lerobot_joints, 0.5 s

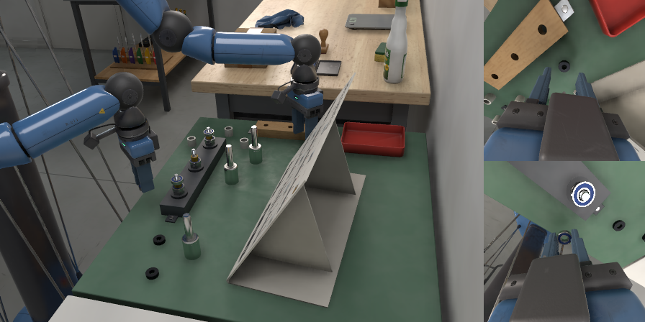R joints -43 -12 114 0 -102 -1, 285 -26 71, 0 0 -100, 70 -71 0, 26. L joints 6 30 57 0 -87 34, 607 268 55, 0 0 -100, 65 -76 0, 47. Torso joints 761. Base. Camera 743 -810 669, -23 81 -54, 97 24 -7
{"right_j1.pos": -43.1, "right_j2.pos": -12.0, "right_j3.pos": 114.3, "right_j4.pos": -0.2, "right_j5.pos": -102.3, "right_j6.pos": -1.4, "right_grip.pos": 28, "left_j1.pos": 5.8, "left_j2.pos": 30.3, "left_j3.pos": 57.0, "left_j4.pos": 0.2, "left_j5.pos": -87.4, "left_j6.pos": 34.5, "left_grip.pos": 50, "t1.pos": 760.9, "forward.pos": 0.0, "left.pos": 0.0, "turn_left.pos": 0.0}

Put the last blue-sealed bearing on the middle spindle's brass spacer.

{"right_j1.pos": -48.1, "right_j2.pos": 6.3, "right_j3.pos": 100.8, "right_j4.pos": 0.2, "right_j5.pos": -107.0, "right_j6.pos": 0.2, "right_grip.pos": 0, "left_j1.pos": 5.8, "left_j2.pos": 30.3, "left_j3.pos": 57.1, "left_j4.pos": 0.3, "left_j5.pos": -87.4, "left_j6.pos": 34.5, "left_grip.pos": 50, "t1.pos": 760.9, "forward.pos": -0.1, "left.pos": 0.0, "turn_left.pos": 0.0}
